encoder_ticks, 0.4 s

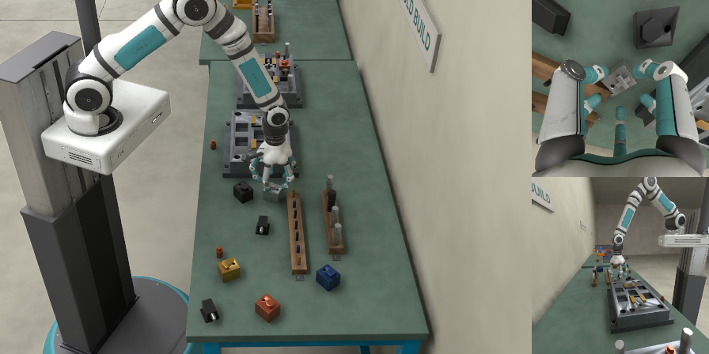R joints -35 47 108 0 26 -55, 464 285 927, 0 0 -100, 0 100 0, 67, tips 0 -42 147, 40 -13 147, 25 34 147, -25 34 147, -40 -13 147. Torso joints 846. Base. Camera 1019 -1078 2164, -30 71 -64, 92 40 1
1649,2580,3272,2049,2342,1422,67,0,-42,147,40,-13,147,25,34,147,-25,34,147,-40,-13,147,846,0,0,2048

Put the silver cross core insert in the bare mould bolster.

1650,2634,3250,2049,2308,1421,50,0,-33,147,31,-11,147,19,26,147,-20,27,147,-31,-11,147,846,0,0,2048
